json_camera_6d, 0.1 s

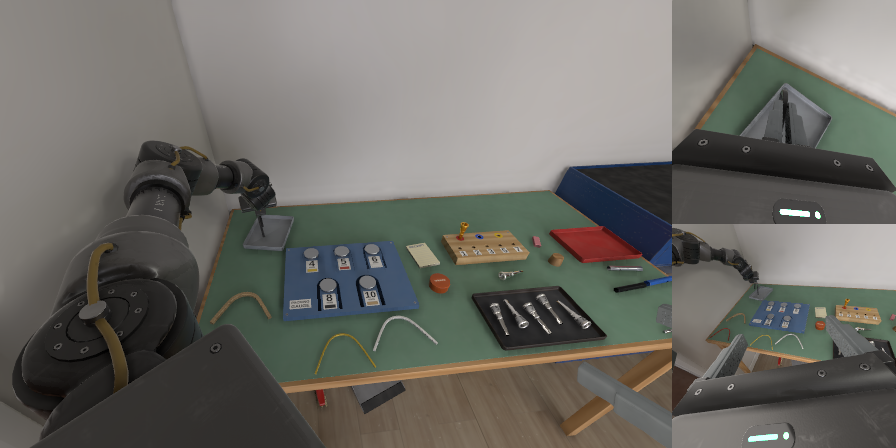R 280 115 264, -36 -25 90, 89 -36 26, 110. L -276 -61 1005, -27 12 96, 93 -22 29, 6. Camera 1532, 0 -80 -60
{"right": {"position": [0.280, 0.115, 0.264], "rotation": [-0.258, -0.899, -0.353, 0.895, -0.361, 0.264], "gripper": 0.110}, "left": {"position": [-0.276, -0.061, 1.005], "rotation": [-0.243, -0.969, 0.048, 0.931, -0.219, 0.291], "gripper": 0.006}}

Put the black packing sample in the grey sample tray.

{"right": {"position": [0.280, 0.114, 0.265], "rotation": [-0.258, -0.899, -0.353, 0.894, -0.361, 0.265], "gripper": 0.110}, "left": {"position": [-0.256, -0.039, 1.037], "rotation": [-0.238, -0.970, 0.046, 0.932, -0.215, 0.292], "gripper": 0.000}}
